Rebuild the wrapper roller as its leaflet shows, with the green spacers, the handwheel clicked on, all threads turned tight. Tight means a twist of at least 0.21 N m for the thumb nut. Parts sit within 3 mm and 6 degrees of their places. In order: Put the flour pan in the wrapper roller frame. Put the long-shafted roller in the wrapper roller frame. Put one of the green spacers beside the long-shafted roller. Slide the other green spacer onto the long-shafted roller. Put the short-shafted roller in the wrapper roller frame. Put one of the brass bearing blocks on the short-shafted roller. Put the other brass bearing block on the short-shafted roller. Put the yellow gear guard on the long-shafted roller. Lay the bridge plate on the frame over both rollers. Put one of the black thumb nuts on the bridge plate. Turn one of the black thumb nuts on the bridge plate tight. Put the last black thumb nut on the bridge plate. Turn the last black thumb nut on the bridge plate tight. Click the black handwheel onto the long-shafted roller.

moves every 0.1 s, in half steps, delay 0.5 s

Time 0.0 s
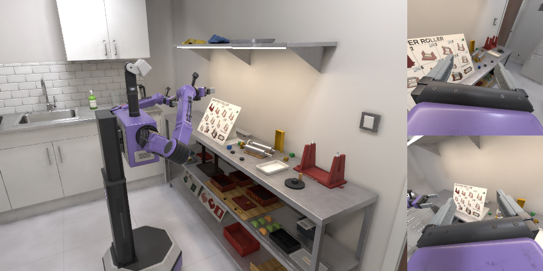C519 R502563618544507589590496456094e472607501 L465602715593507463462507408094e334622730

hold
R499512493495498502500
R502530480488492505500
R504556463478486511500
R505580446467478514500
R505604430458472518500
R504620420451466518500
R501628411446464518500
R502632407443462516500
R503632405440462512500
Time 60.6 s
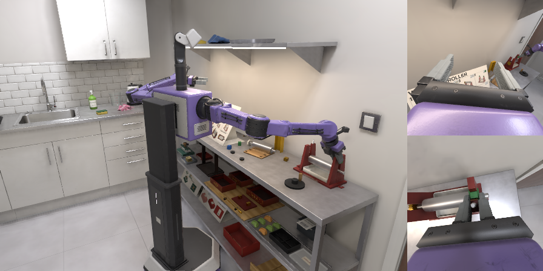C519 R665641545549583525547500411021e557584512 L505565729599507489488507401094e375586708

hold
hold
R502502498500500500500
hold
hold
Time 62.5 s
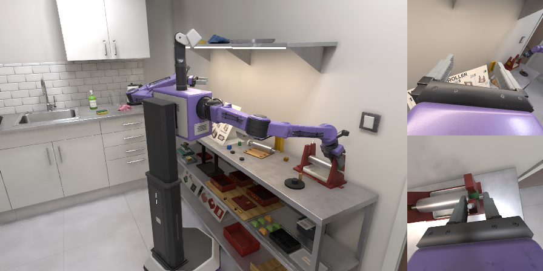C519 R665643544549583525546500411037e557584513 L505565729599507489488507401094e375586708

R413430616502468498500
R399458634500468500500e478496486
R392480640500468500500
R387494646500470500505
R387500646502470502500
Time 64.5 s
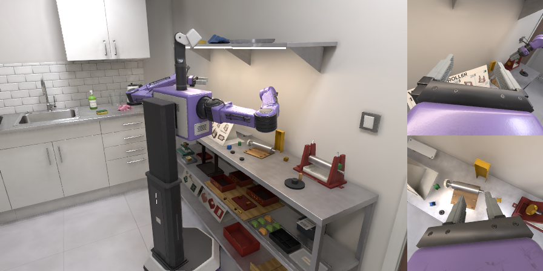C519 R600613630525582551590499457045e567580521 L505565729599507489488507401094e375586708

R414624602502476500500e540538622
R416624598502476500500e530548622
R419618595502478500500e520552622
R427608584502480500500e510552608
R440588568502484500500e501548592
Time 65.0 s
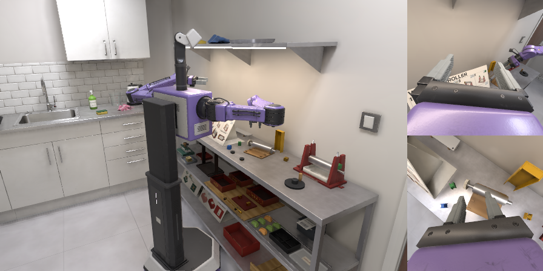C519 R580631656514582555597500475045e580580540 L505566729599507489488507401094e375586708

R456564549500488500500
R474538528
hold
hold
hold
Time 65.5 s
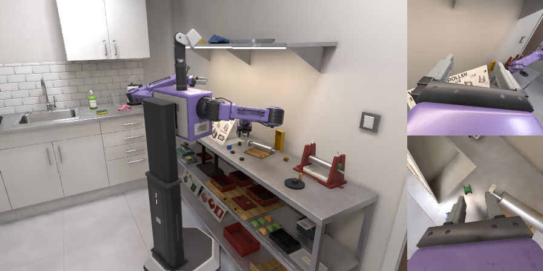C519 R565654675506582557599500490045e587588564 L505566729599507489488506401094e375586708

hold
R501514504502498500500
R500526508
R502538513
R500540512500498502500
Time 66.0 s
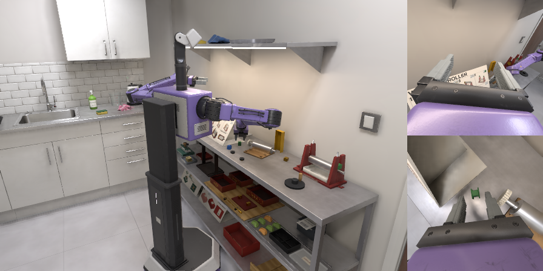C519 R561661680504582557600500494045e586593573 L505565729599507489488507401094e375586708

R500540512
R500534510
R501524506
hold
hold
hold
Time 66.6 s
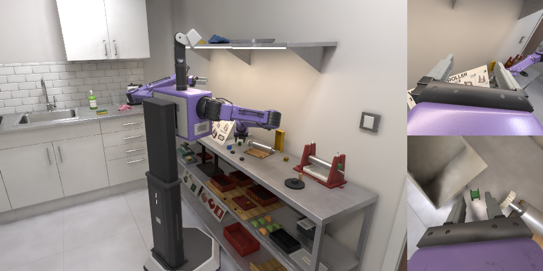C519 R561665681503582558600500495045e586595574 L505565729599507489488507401094e375586708

R500500500500500500460
R500500500500500500460
R500500500500500500460
R500500500500500500479
R500496500
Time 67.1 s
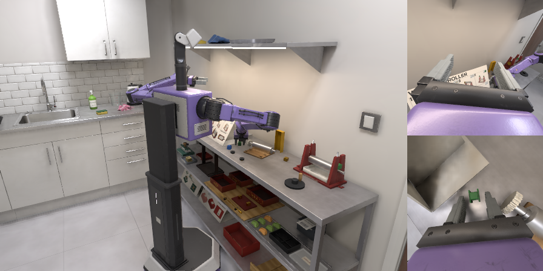C519 R561670683502582557600501495045e585597576 L505566729599507489488507401094e375586708

R500484500
R500468500
R500458500
R500458500
R500468500
hold
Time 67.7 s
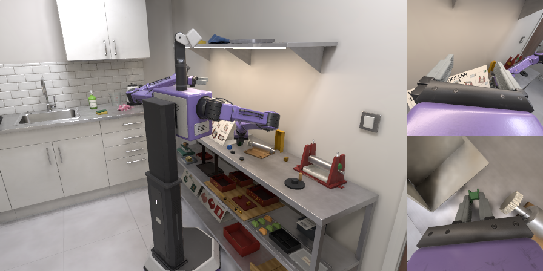C519 R561670683502582557600501495021e585597576 L505565729599507489488507401094e375586708

hold
R500498500
hold
hold
hold
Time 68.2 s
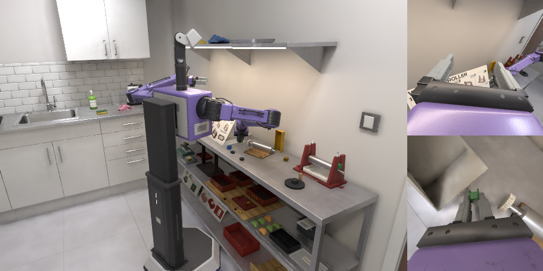C519 R561663683502582557600501495021e586594575 L505565729599507489488507401094e375586708

R503482484
R506462467
R513434439
R520414418
R522394402e490456378
R524384395e480452368
R527380389500500500500e465458361
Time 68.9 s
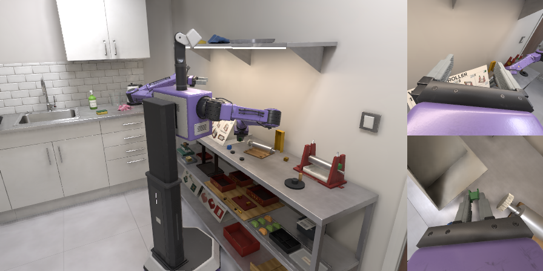C519 R561661682502582557600501495021e586593575 L505566729599507489488506401094e375586708

R530382386500502500500
R539392381500506500500
R552406375500514500500
R571432371500524500500
R590458368500536500500
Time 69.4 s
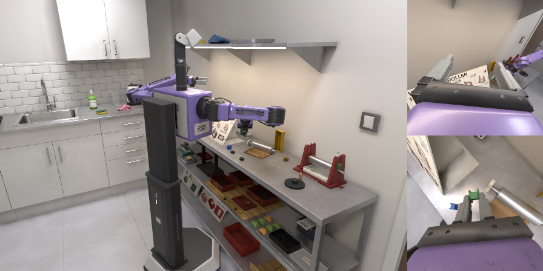C519 R565643665502582558600500495021e586585556 L505566729599507488488507401094e375586708

R603480367498544502500
R611492366498548502500
R619498368498550500500e404512425
R622500370500552500500
R629502376500554500500
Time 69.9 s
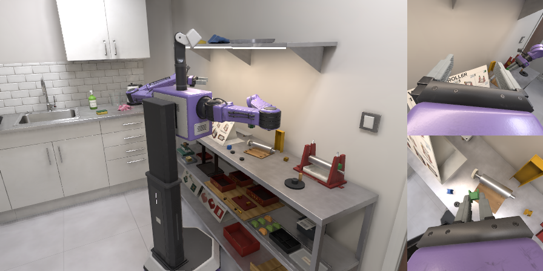C519 R575624641508581558599500486021e573580528 L505565729599507488488507401094e375586708

R638500386498556500500
R648502394498558500500
R653502403498558500500
R656502409498558498500
R652502415498558498500
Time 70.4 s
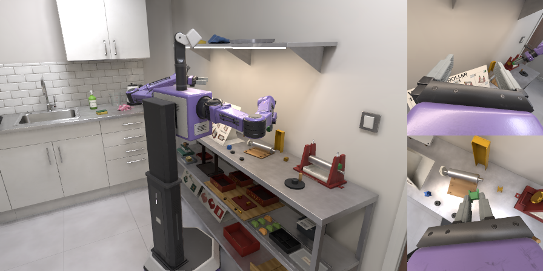C519 R597622615525581552590501455021e553583510 L505565729599507488488507401094e375586708

R638510424500552498500
R614520436500544498500
R577534458500530498500
R541542475
R518536489
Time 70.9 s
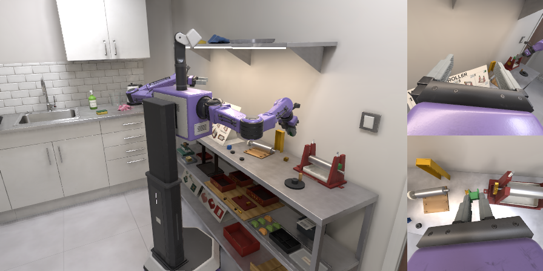C519 R626623595542582539566501425021e550584508 L505565729599507489488507401094e375586708

hold
hold
hold
hold
hold
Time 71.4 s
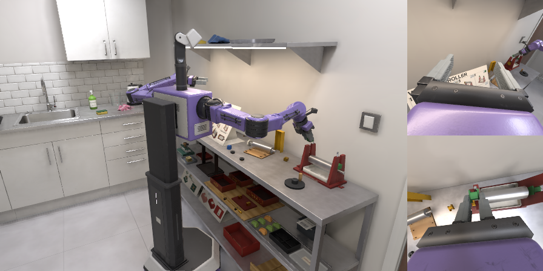C519 R643628585551582528547501412021e555583511 L505566729599507489488507401094e375586708

R500500498498500500500e500492498
R498502498498500498500
R498506500
R500510500
R500514500
R500516500
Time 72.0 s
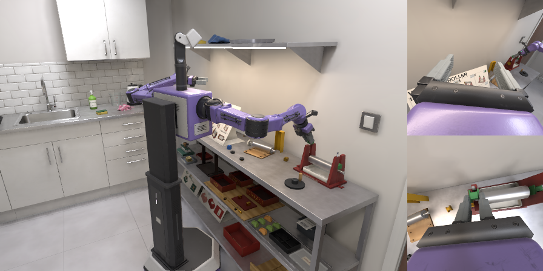C519 R644630585551581528547501412021e555584512 L505565729599507489488507401094e375586708

hold
R500506500
hold
hold
hold
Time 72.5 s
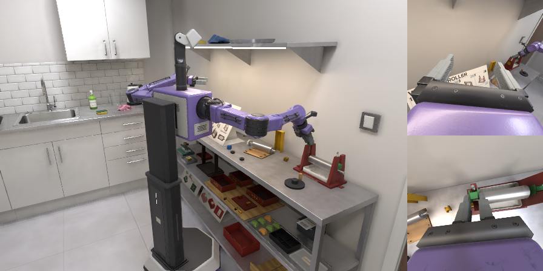C519 R644631585552581527547500412021e555583511 L505565729599507489488507401094e375586708

R500516500
R500534502
R498552502
R497562504
R497562504
R497556504
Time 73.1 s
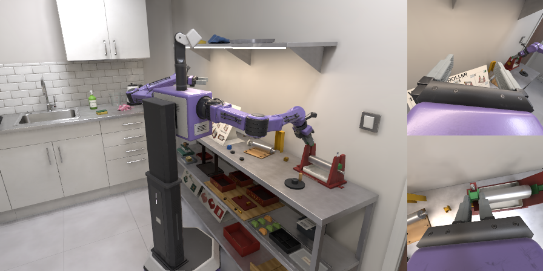C519 R644633585552581527547500412021e555583512 L505565729599507489488507401094e375586708

R498546502
R498534502
R498520502
hold
hold
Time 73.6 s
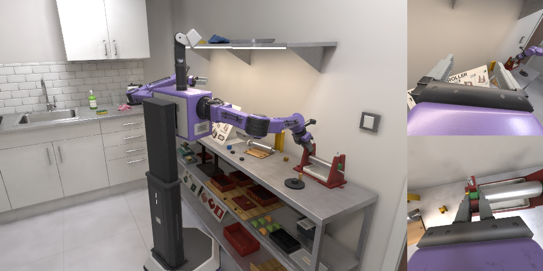C519 R644643585552581527546500411021e556583512 L505565729599507489488507401094e375586708

hold
R500500500
hold
hold
hold
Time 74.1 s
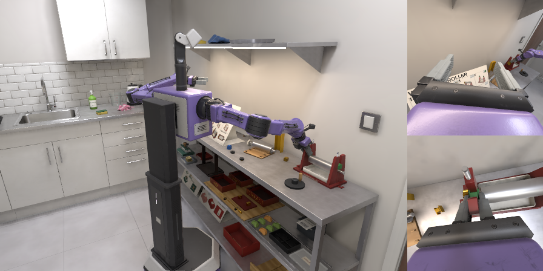C519 R644648585552581527547499411021e557583513 L505565729599507489488507401094e375586708

hold
hold
hold
hold
R500500500500500500516
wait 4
R500484502
R499462504
R499432504
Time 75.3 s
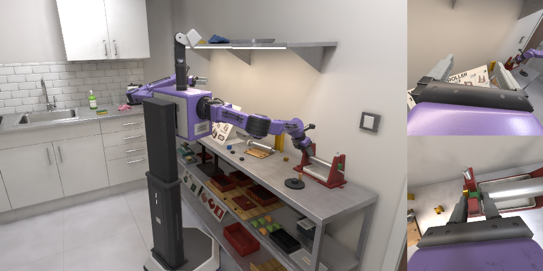C519 R644648585552581527547500412037e557583513 L505565729599507489488507401094e375586708

R500408502
R494396509
R486394522500502500511
R468416553500512502500
R447448588498528502509
R427476616498542502500
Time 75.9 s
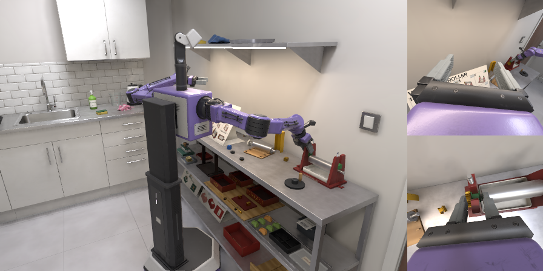C519 R644642586552581527547500412037e557583512 L505565729599507489488507401094e375586708

R418492631498552502504
R413498636500556500500
R413500638500558500500
R411506638502560502500e600484657
R409514636503562505500
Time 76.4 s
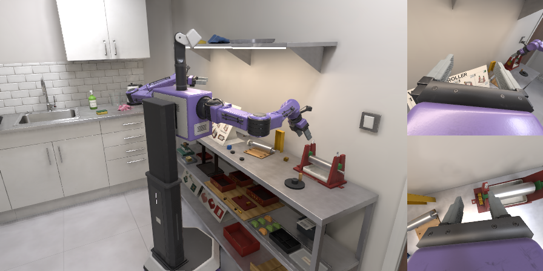C519 R638625594553582522539500408057e558583513 L505565729599507489488507401094e375586708

R408538629506566513500
R411562624510570522500
R416588610514574531500
R422604601520574536500
R428612588521572539500
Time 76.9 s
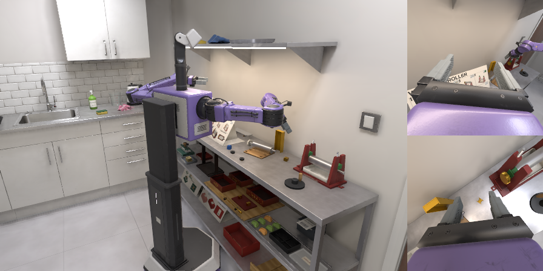C519 R622625621557582501502499400061e577579535 L505565729599507489488507401094e375586708

R434612581523568539500
R444598569520558536500
R455578555517546530500
R471552535513530519500
R484528519
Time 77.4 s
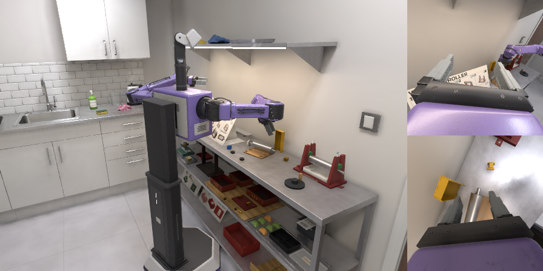C519 R605640645538591484454503411061e587582567 L505566729599507489488506401094e375586708

R495512507505506505500
hold
hold
R502500500500500500500
hold
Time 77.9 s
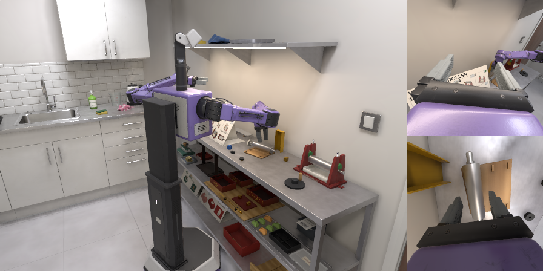C519 R596656657513598486426500432061e586595580 L505566729599507489488506401094e375586708

R500500500
R502512498
R505532497
R505548495
R505558495
R505556497e490534498
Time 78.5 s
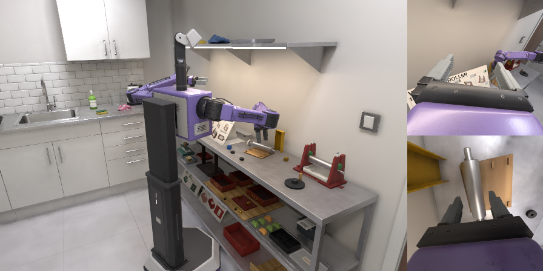C519 R596657657511598487425500434061e585596581 L505566729599507489488507401094e375586708

R503552496
R503538496
R502522498
hold
hold
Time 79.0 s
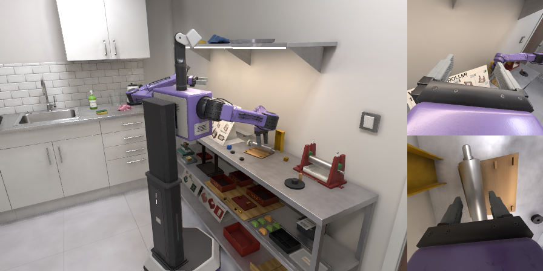C519 R596664656511598486425500434061e585599581 L505565729599507489488507401094e375586708

hold
R500500500500500500460
R500500500500500500460
R500500500500500500460
R500500500500500500490
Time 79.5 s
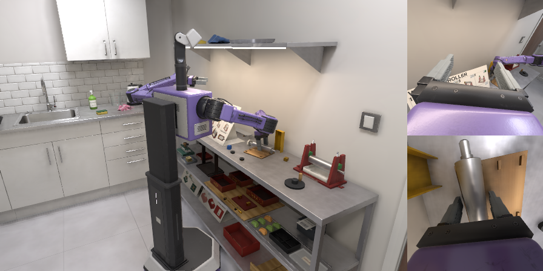C519 R597670656512598487425500434061e583603581 L505566729599507489488507401094e375586708

R500496500500500500490
R500478500500500500490
R500458500
R500440500
R498436500
R498450500
hold
